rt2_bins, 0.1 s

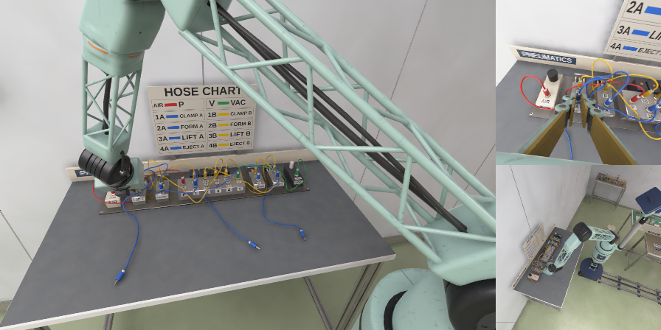R 616 -722 90, -2 -66 -75, -100 2 1, 12. Base. Camera 434 107 721, -23 -80 -56, -97 25 5

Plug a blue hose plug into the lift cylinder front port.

0 128 128 125 128 128 128 254 128 128 128
